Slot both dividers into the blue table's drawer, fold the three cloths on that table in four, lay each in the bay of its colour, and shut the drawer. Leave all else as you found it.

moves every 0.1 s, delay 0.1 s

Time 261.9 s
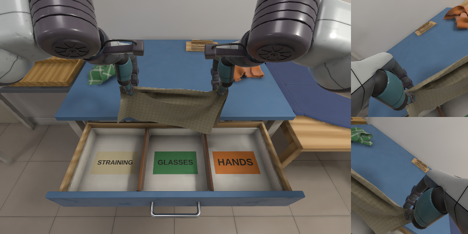C550 R533585346500600501496499600000t521549651i531565654m506563653e644551290 L468583347500600500493500400000t522452653i529432655m505434653e354541292 E500550

R499520547504500500500 L500521546504500500500e508509509
R500518551506500500500e492509507 L500518550506500500500e509510511
R500517552509500500500e492510506 L500518552509500500500e508513510
R500519551511500500500e492513505 L500520551511500500500e509515509
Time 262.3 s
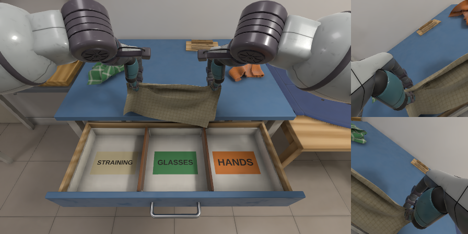C550 R534594363501600504496496600000t521549651i531565654m506563653e640555293 L468592364500600504493504400000t522452653i529432655m505434653e358545295 E500550

R500521551512499501500e492517504 L500522550512500499500e509517507
R500524551513499501500e491518504 L500524550513500499500e509519507
R500524550513500501500e490519505 L500525550513500500500e511520507
R499524550513500501500e488520506 L500525550513500500500e512521507
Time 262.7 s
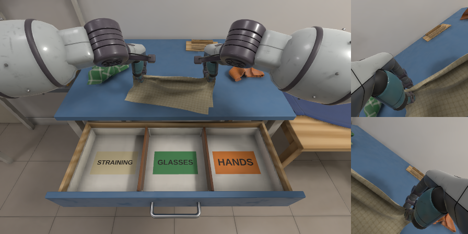C550 R534602385501598519496481598000t521549651i531565654m506563653e636561295 L469601386500598518493518402000t522452653i529432655m505434653e362552299 E500550

R500524549513500500500e487521505 L500523549513500499500e513522507
R500522543512500500500e487520505 L500522543512500499500e512521506
R500517536511500500500e489517504 L500518536511500500500e511518506
R499513527509500501500e491513503 L500514526509500500500e509514504
